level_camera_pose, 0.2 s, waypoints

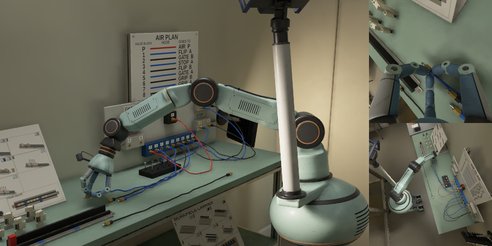R -329 621 1630, -34 85 -41, 54 53 65, 10, tips 0 -13 131, 12 5 132, -12 5 133. Base. Camera 659, 0 21 98, 100 -1 0
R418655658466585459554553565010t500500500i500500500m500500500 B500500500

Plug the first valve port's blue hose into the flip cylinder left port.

R418654658466585459554553565000t500502499i490497494m509497494
